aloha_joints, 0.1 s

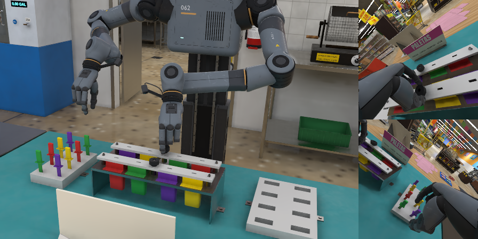R joints -34 69 -3 138 22 -53 55, 407 -343 189, 0 0 -100, 100 -10 0, 27, tips 16 16 124, 26 76 125, 6 43 74, -13 40 66. L joints 50 27 -76 98 17 -88 98, 551 -12 149, 1 1 -100, -96 -27 -1, 12, tips 16 -27 123, 25 -66 125, 6 -45 63, -13 -42 57. Torso joints 841. Base. Camera 1538 260 622, -91 -22 -35, -25 97 4
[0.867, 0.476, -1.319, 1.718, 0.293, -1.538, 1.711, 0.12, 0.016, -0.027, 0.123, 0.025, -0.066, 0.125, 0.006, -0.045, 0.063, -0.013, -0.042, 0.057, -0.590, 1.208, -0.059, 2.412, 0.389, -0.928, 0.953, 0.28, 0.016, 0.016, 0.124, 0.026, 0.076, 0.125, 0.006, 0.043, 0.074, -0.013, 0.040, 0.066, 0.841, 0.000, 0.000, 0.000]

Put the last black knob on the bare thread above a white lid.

[0.866, 0.476, -1.319, 1.722, 0.294, -1.542, 1.711, 0.16, 0.017, -0.024, 0.123, 0.025, -0.068, 0.125, 0.006, -0.045, 0.063, -0.013, -0.041, 0.058, -0.591, 1.208, -0.057, 2.413, 0.389, -0.927, 0.953, 0.28, 0.017, 0.016, 0.124, 0.026, 0.076, 0.125, 0.006, 0.043, 0.075, -0.013, 0.040, 0.066, 0.841, 0.000, 0.000, 0.000]
